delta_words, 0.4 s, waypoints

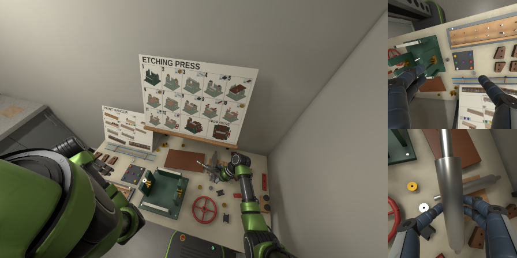R 144 874 362, -27 89 38, 48 -22 85, 31, tips 0 -23 144, 12 25 146, -12 25 147. L -458 679 316, 25 97 1, -83 21 51, 99, tips 0 59 145, 12 -57 147, -12 -57 147. Base. Camera 1835, 0 77 64, 100 0 0

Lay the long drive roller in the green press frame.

R left 42 up 22 near 10 tipaway 13 ccw 33 tipright 13 close 15t500532485i500474490m500472489 L right 0 tipaway 0 open 1t500500500i500500500m500500500 B500500500
